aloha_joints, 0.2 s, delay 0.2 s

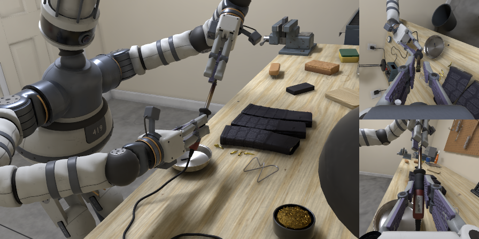R joints 106 57 93 97 -9 -41 85, 476 -70 116, 16 98 -7, 97 -14 20, 20. L joints 120 32 116 73 -57 -85 -104, 471 45 201, 2 -76 -65, -39 59 -71, 18. Torso joints 402. Camera 853 -731 499, -48 76 -43, 86 50 -9
[2.094, 0.555, 2.032, 1.269, -0.994, -1.491, -1.818, 0.15, 1.844, 0.989, 1.626, 1.687, -0.158, -0.721, 1.484, 0.17, 0.402]

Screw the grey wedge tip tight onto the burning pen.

[2.160, 0.563, 1.918, 1.246, -0.912, -1.443, -1.051, 0.15, 1.787, 1.056, 1.668, 1.836, -0.168, -0.516, 1.358, 0.00, 0.402]
